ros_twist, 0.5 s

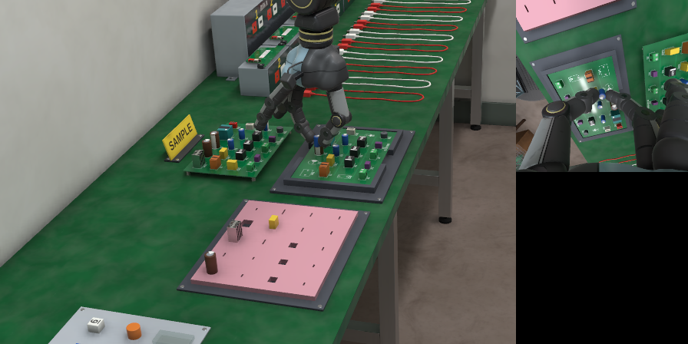R 608 69 74, 5 0 -100, 99 -12 5, 9, tips 0 -17 176, 30 110 168, 0 15 178, -30 113 167. Camera -110 1329 736, 50 -74 -45, -85 -52 -9

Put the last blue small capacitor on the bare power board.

twist: {linear: {x: -0.037, y: -0.230, z: -0.008}, angular: {x: 0.00, y: 0.01, z: -1.08}}
gripper: {position: 0.000}
thumb: {thumb_x: 0.000, thumb_y: 0.000, thumb_z: 0.000}
index: {index_x: 0.000, index_y: 0.000, index_z: 0.000}
middle: {middle_x: 0.000, middle_y: 0.000, middle_z: 0.000}
ring: {ring_x: 0.000, ring_y: 0.000, ring_z: 0.000}
